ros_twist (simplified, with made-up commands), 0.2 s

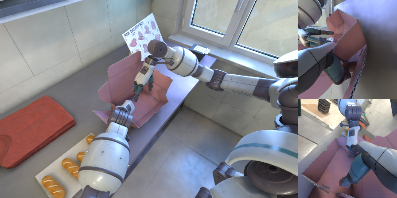R 705 61 88, 0 2 -100, -9 100 2, 65, tips 21 0 153, 22 117 155, 9 54 93. L 740 218 39, 76 12 -64, -12 99 4, 0, tips 24 -46 133, 28 -64 135, 9 -56 78. Camera 238 505 738, 47 -49 -73, -69 -72 4

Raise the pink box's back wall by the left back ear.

right_twist: {linear: {x: -0.049, y: -0.075, z: 0.109}, angular: {x: 0.09, y: -0.16, z: 0.00}}
right_gripper: {position: 0.059}
right_thumb: {thumb_x: 0.001, thumb_y: 0.026, thumb_z: 0.001}
right_index: {index_x: 0.000, index_y: -0.018, index_z: 0.000}
right_middle: {middle_x: 0.000, middle_y: 0.000, middle_z: 0.000}
left_twist: {linear: {x: 0.000, y: 0.000, z: 0.000}, angular: {x: 0.00, y: 0.00, z: 0.00}}
left_gripper: {position: 0.000}
left_thumb: {thumb_x: 0.000, thumb_y: 0.000, thumb_z: 0.000}
left_index: {index_x: 0.000, index_y: 0.000, index_z: 0.000}
left_middle: {middle_x: 0.000, middle_y: 0.000, middle_z: 0.000}
